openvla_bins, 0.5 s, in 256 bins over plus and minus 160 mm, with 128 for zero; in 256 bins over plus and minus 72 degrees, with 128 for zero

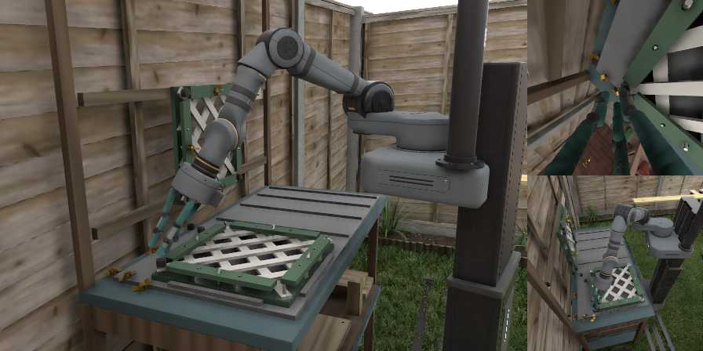R -238 163 1033, -50 86 5, 53 27 80, 23. Base. Camera 476, -1 -97 -22

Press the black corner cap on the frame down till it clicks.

126 129 127 126 142 117 39 128 128 128
